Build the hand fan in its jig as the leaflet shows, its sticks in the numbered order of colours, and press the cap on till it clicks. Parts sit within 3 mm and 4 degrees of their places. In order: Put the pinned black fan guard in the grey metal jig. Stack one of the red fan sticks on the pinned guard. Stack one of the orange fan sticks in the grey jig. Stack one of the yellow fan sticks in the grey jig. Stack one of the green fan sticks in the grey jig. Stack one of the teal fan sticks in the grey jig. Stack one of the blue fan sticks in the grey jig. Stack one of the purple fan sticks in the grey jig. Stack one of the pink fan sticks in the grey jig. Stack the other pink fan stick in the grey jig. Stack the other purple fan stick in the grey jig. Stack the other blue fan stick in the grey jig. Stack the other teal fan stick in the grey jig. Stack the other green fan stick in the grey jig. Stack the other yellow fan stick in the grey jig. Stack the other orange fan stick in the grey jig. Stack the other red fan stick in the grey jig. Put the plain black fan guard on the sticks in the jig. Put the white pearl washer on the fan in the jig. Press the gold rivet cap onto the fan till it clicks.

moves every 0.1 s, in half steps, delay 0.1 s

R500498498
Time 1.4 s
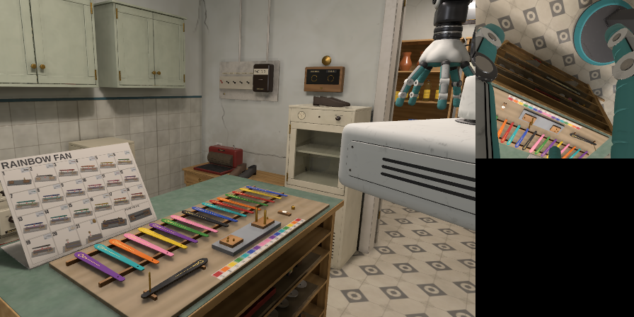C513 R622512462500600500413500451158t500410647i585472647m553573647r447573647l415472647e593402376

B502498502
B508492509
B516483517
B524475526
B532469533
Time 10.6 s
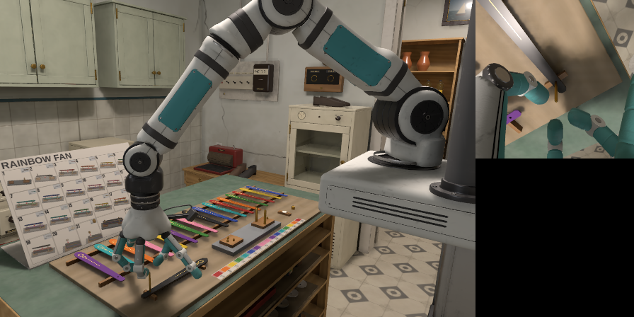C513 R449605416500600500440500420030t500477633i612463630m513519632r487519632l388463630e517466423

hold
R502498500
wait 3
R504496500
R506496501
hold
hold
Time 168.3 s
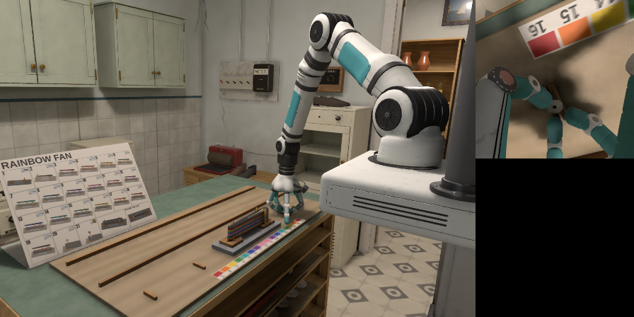C513 R543619543500600500408500538019t500483630i611464631m511515630r489515631l389464631e561467498

Rt500498502i503499497m501501502r499501501l499499498
Rt500500501m500500501r500499500l499500499
Rt500500501m500500501r500499501l497499497
Rt500504501m498497501r502497501
Rm497497501r503497501
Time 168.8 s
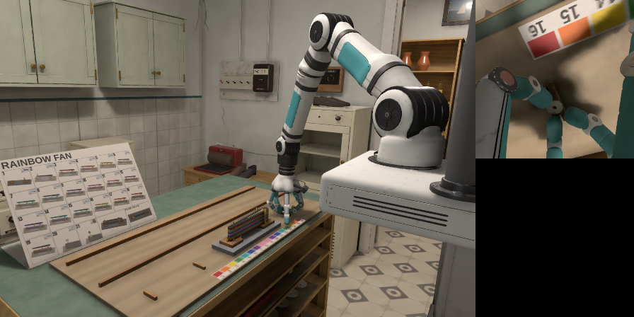C513 R543619543500600500408500538020t500482632i610464632m511515632r489514632l390464632e561467498

Rt500505500m497496500r503496500
R500500498t500501499m499499499r501500499
Rt500502498i501500499m499498498r501498498l499500499
Rt500502499i499500501m499498499r501499499l501500501
Ri498501502l502501501
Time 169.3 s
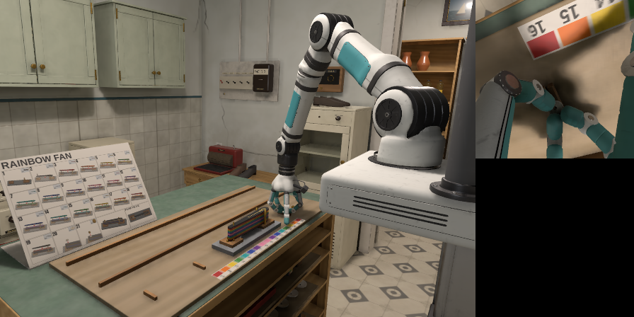C513 R543619543500600500408500538012t500486632i610465632m509512632r492511632l391464633e561467498

Ri498500502l501501501
Rl501500501
Rl504501503
Ri499500501l503501502
R502498500
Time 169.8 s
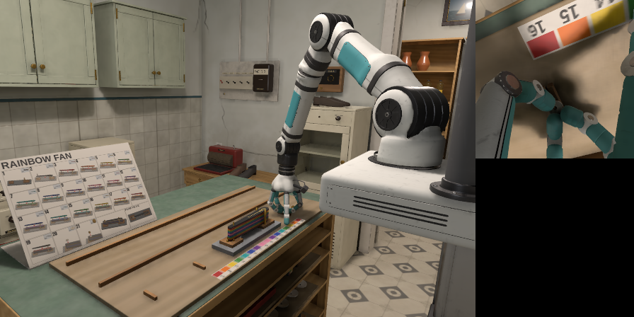C513 R543619543500600500408500538012t500487632i607465634m508512633r492511632l395466636e561467498

R502496500l502501501
R500492498l503501502
R500488498
R500478498
R500464496
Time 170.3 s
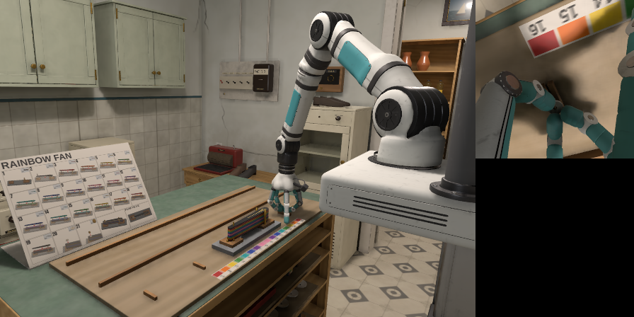C513 R542616543500600500408500538012t500487633i606465635m508512633r492511632l398467638e562465496

R490442483
R476422465500502500500
R459418439500506500500
R445430419500510500500
R436458410498510500500
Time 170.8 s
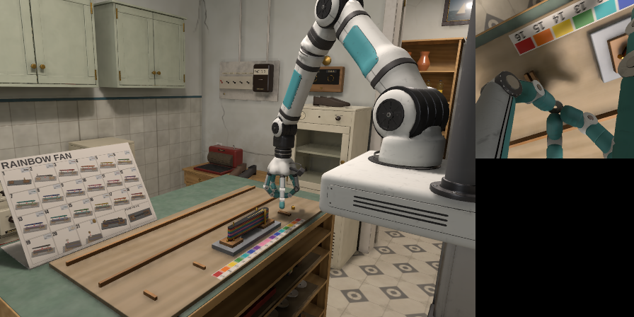C513 R534598531500600501409500542011t500487633i606465635m508512633r492511632l398467638e561451481

R434482410498510500500
R436496410498510500500
R437498408500510502500
R437500408500510502500
R439500408498510500500
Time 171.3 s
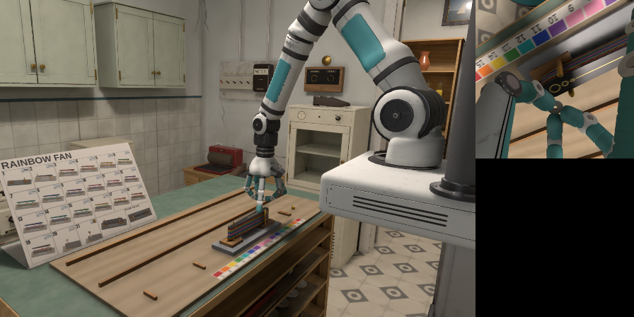C513 R516596507500600501414500551011t500487633i606465635m508511633r492511632l398467638e552446468

R436498410498508500500
R436498410500508502500
R438500412500510502500
R444500417498510502500
R457500438498506502500
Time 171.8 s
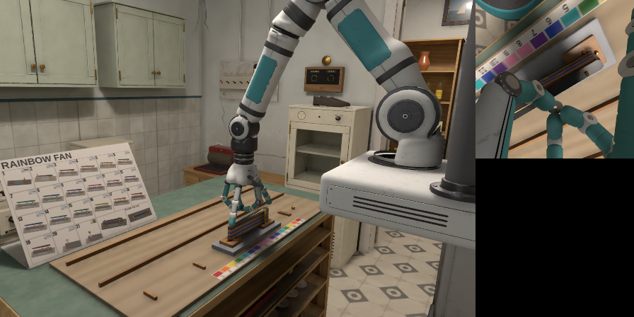C513 R499596483501600501419500558011t500487633i606465635m508511633r492511632l398467638e544446456

R473500460498504502500
R488498482
R498498496
hold
hold
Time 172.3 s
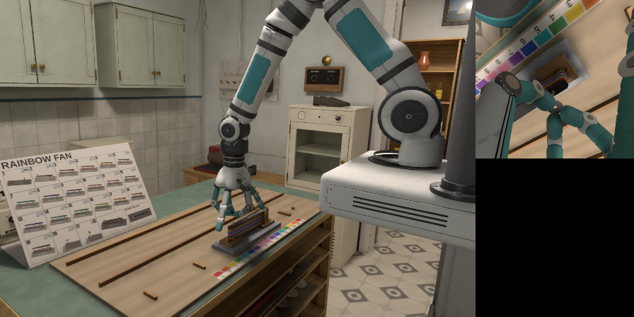C513 R495596477500600500420500560011t500487633i606465635m508511632r492511632l398467638e542446454

hold
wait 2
R504498502
Rt500502498m499500499r501498499
hold
R504498500
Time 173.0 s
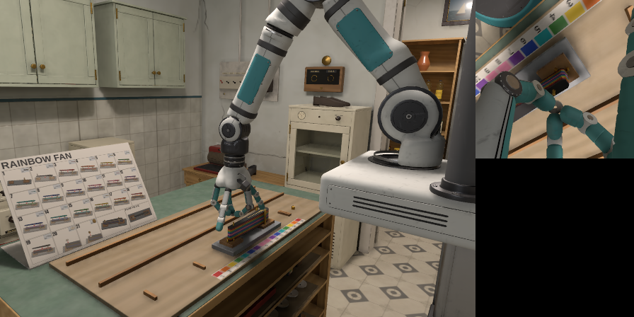C513 R495596477500600500420500560011t500487632i606465635m508512632r491512633l398467638e542446454

hold
R504504500502500500500
R506516499506500503500
R506520499506500503500
R504518498
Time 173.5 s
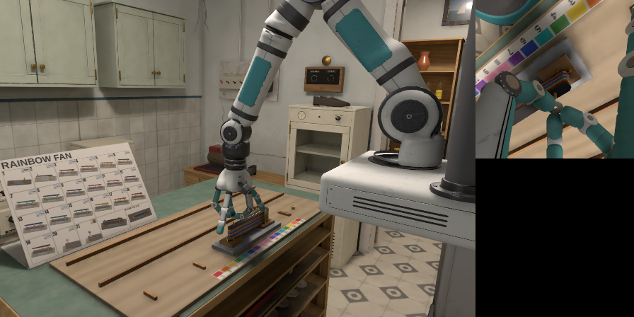C513 R496599477499600503420498560011t500487632i606465635m508512632r491512633l398467638e540447454

R502514500
R502508500
R502504500
R502504500t500502499r502497497
R502506500
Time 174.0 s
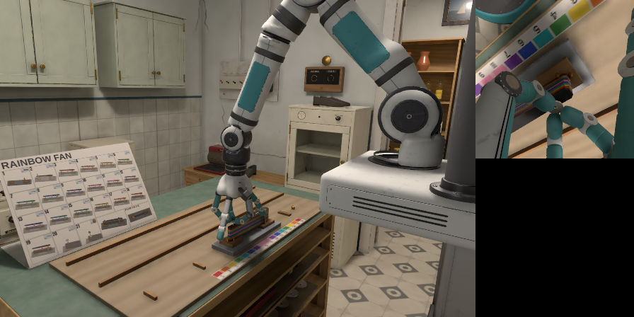C513 R495602477499600503420497560012t500487632i606465635m508512632r491512633l398467638e538449455

R502506500
R504506500
R504506500
R504504500
hold
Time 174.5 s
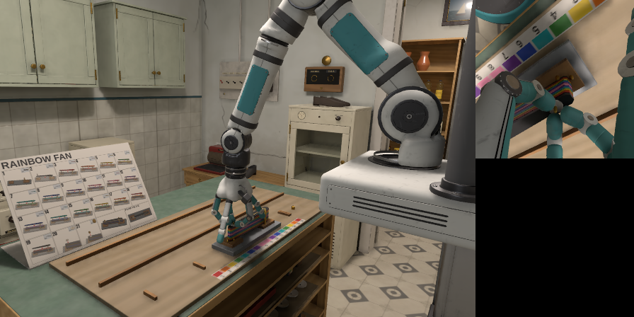C513 R495604477499600503420497560012t500487632i606465635m508512632r492511632l398467638e537450455

hold
R502500500t500501499m499500500r501499499
Rt500500501m499500500r500499500
Rt500499500m500501500r500501500
Rm501501500r499501500
Rt500498500m502501500r499502500
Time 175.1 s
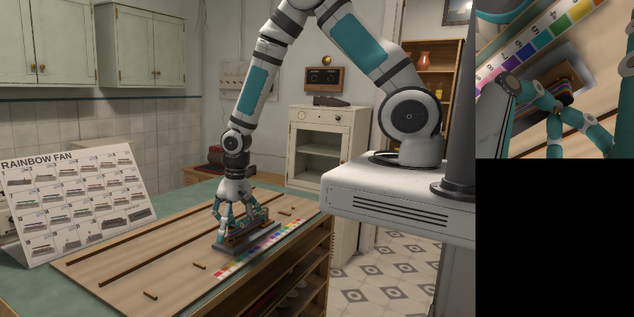C513 R495604477499600503420497560012t500486633i606465635m508512632r492511632l398467638e537450456

R506496503t500495500i503499498m503503500r497504500l495498496
R514484516t500492500i504499496m505506500r495506500l492497494
R528472534t500490500i504499496m506508500r494508500l491497493
R545474560500498500500t500492500l494498495
R559482580500496500500r497504501l496499497
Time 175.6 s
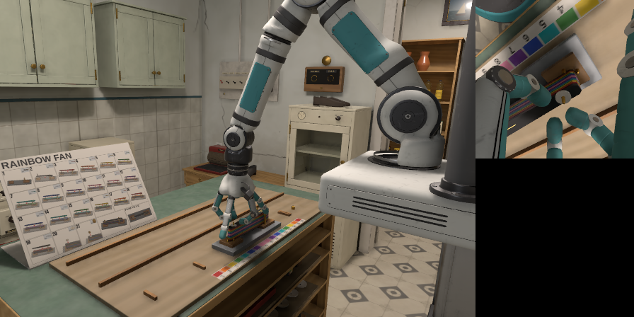C513 R499601482499600503420497559030t500476633i607465635m514519632r486519632l390464632e542447458

R566492590
R568496591498498500500
R568498591498496500500
R568498591500496498500
R568500591
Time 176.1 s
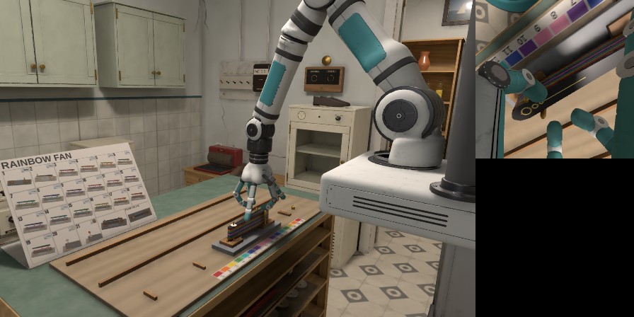C513 R517599507498600501418498557036t500473633i607465635m515521632r484521633l387464629e553448471

R568500589500498498500
R566498590500496498500
R566498590
R568500589500496498500
R568500589
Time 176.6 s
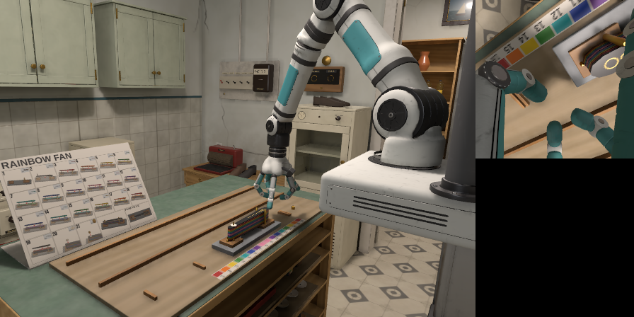C513 R534599531499600501416499554036t500473633i607465635m515522632r484521633l387464629e562452483

R566510588500498500500
R564524586500498500500
R559550580500496498500
R549568564
R530562538
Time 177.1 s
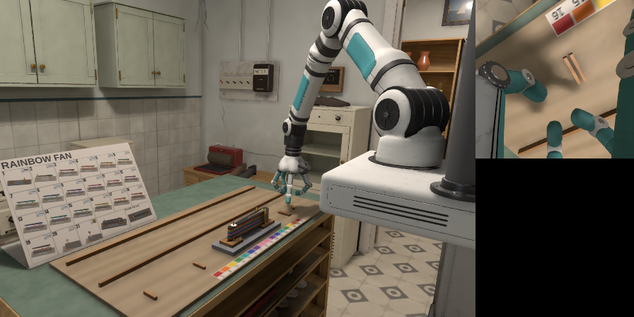C513 R551607554500600499414500552036t500473633i607465635m515522632r484521633l387464629e569464498

R512540516
R504518502
hold
hold
hold
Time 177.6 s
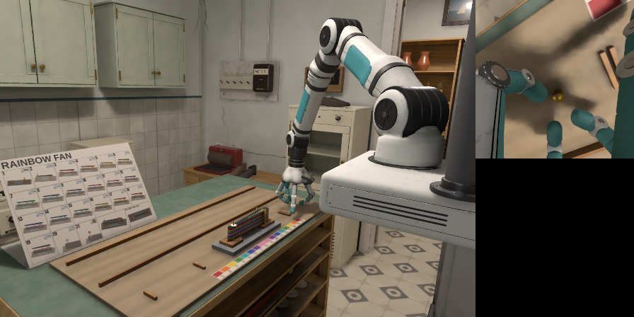C513 R554615558500600500414500552036t500473633i607465635m515522632r484521633l387464629e569469502

hold
hold
R498498498
R497498496
hold
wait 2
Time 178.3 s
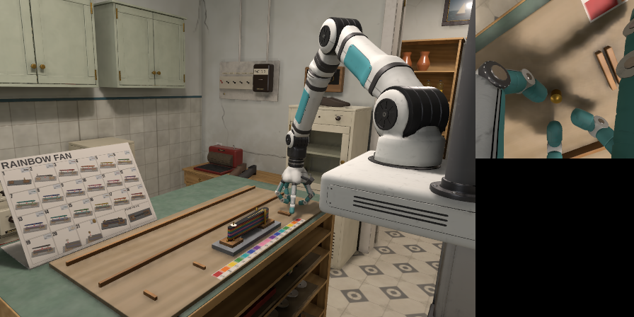C513 R553615558500600500414500552036t500473633i607465635m515522632r484521633l387464629e569469501

R500508498t500504500i506498494m498497500r502497500
R498518496t500505500m497496500r503496500
R498520496
R500518498t500503498i505499496m499498498r502498498l501500501
R500512498t500501500i505499495m500499500r501499500l500500499
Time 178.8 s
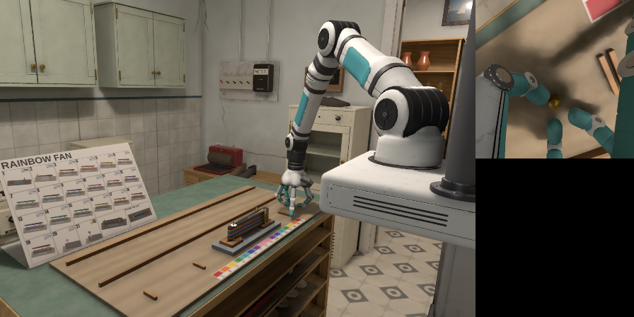C513 R553619557500600500414500552028t500478633i608465633m513518632r487518633l387464629e568472503

R500508498t500501499i504499496m499498499r502498499
Rt500504498i500500499m497496498r503496498l503501502
Rt500500501i504499496m500500501r500500501l496499496
Ri504498496r499501501l496499496
Ri507497494l496499497
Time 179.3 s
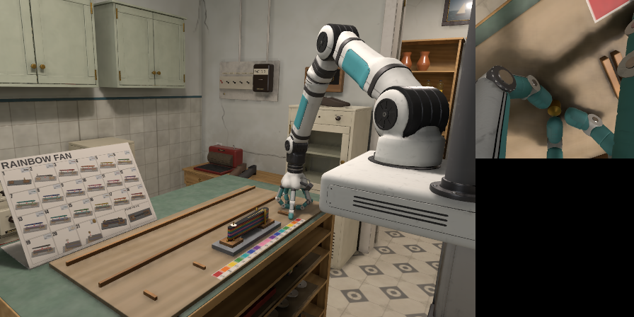C513 R553621558500600500414500552022t500480632i608465634m512516632r489515632l391465633e568473504

Rt500501500i504498496m499499500r501499500l496499497
Rt500505500m497496500r503496500
Ri501500499m495493500l498499498
Rt500505500m497496500r503496500
Rt500505500m497496500r503496500
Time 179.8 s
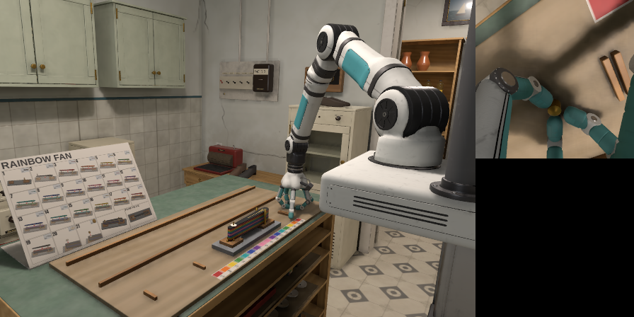C513 R553621558500600500414500552016t500484633i613463629m509512633r490513633l388464630e568473504

Rt500505500m498497500r503496500
Rt500502498i499500501m499498498r501499498
Rt500505495i495502504m496495495r503496496l503501502
Rt500508492i494502505m494492492r505494493l506502505
Rt500508493i494502505l508503507
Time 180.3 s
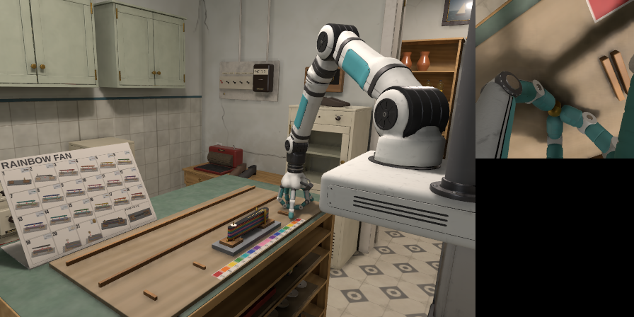C513 R553621558500600500414500552009t500487632i610464632m507511632r492510632l390464632e568473504

Rt500509494i494502505m495492494r505493495l506502505
Ri494502505l504501503
Ri494502504l504501503
R500498496t500509493i494502504
R500492498i494502504
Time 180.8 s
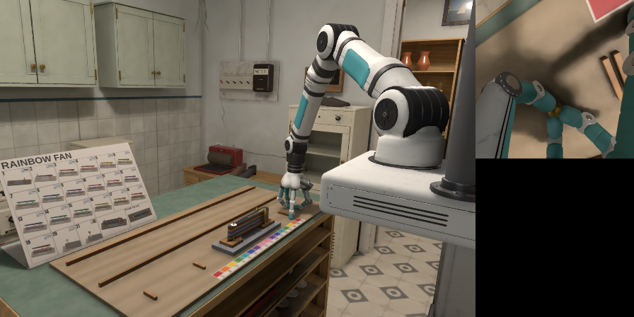C513 R553620557500600500414500552008t500487632i602467637m507510632r493510632l397467638e568472503

R502480498i494502504
R502466498i493502504
R499442494i493502504
R490420485i493502504l501500501
R471412458
